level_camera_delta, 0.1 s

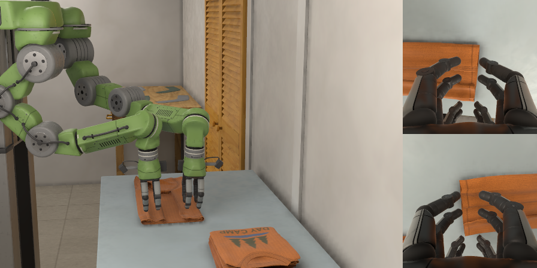R -155 582 1702, 3 100 9, -15 -9 98, 31, tips 18 -23 147, 18 24 147, -18 23 146, -18 -23 146. L -30 581 1721, -5 100 6, 16 7 -98, 31, tips 18 23 147, 18 -24 147, -18 -24 146, -18 24 147. Base. Camera 1425, 0 21 98, 100 0 0

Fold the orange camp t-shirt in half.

R500510501500500500501t500499500i500500500m500501500r500499501 L500510501500500500501t500501500i500500500m500500500r500500500 B500500500
